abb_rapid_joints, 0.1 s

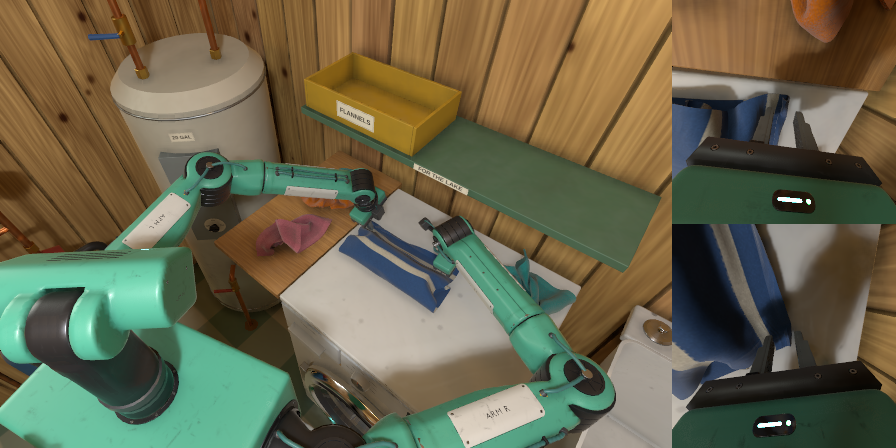R joints 80 50 -87 94 -115 77 -27, 690 -322 23, 32 -10 -94, 90 -26 34, 30. L joints 96 1 -114 60 93 -58 -45, 758 -66 25, 33 -10 -94, 90 -27 34, 30. Torso joints 586. Base. Camera 11 -306 899, 59 29 -75, 41 -91 -3
T_ROB_R: MoveAbsJ [80.4,49.8,-87.3,94.0,-114.7,76.7,-26.6], vmax, fine, tool0;
T_ROB_R: g_MoveTo 30.1;
T_ROB_L: MoveAbsJ [95.8,0.8,-113.9,60.3,92.6,-57.7,-44.6], vmax, fine, tool0;
T_ROB_L: g_MoveTo 29.6;
Set_torso [586.2];
Set_base [0.0,0.0,0.0];

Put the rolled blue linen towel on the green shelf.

T_ROB_R: MoveAbsJ [80.6,50.7,-87.3,96.0,-116.5,76.2,-25.2], vmax, fine, tool0;
T_ROB_L: MoveAbsJ [96.9,1.9,-114.2,63.0,90.9,-56.1,-42.2], vmax, fine, tool0;
Set_base [0.1,0.1,0.0];
